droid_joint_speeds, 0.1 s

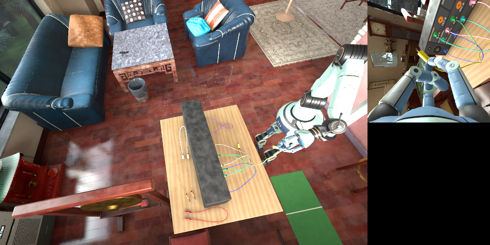R joints -53 -4 125 -91 51 -51, 433 255 398, 91 -3 -40, -39 23 -89, 12, tips 0 28 100, 6 3 146, -7 3 146. Torso joints 304. Base. Camera 942 456 1254, -6 -51 -86, -96 27 -9

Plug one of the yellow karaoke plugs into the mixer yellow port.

[-0.09, -0.06, -0.11, -0.47, -0.05, -0.08, 0.88, 0.000, 0.000, 0.000, 0.000, 0.000, 0.000, 0.000, 0.000, 0.000, 0.000, 0.000, 0.000, 0.00]
